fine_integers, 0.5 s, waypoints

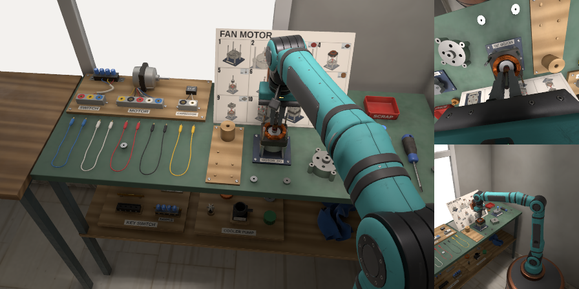R 531 382 131, 0 0 -100, -41 91 0, 11. Camera -212 151 882, 58 33 -75, 49 -87 -1
53058,38159,13064,-6539,30705,42,1055

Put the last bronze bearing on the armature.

53058,38159,12094,-6535,30695,52,1955
